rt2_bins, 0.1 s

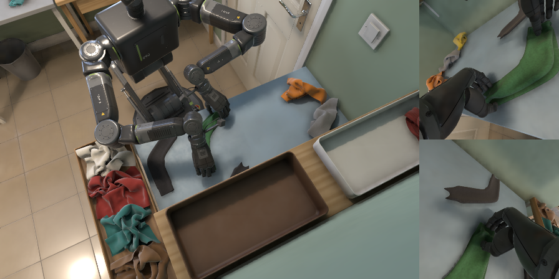R 625 -119 22, 0 0 -100, 94 -34 0, 35, tips 15 22 124, 21 72 125, 4 71 125, -12 71 121, -28 73 109. L 464 55 22, 4 1 -100, -96 -29 -4, 39, tips 15 -19 124, 21 -73 125, 4 -73 125, -13 -73 121, -28 -75 109. Base. Camera 902 -295 1043, -33 23 -92, 62 78 -3

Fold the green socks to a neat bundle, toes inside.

0 128 128 128 128 128 128 165 128 128 128 128 127 128 128 128 128 128 128 128 128 128 128 128 128 128 128 128 128 152 128 128 128 128 128 128 128 128 128 128 128 128 128 128 128 128 128 128
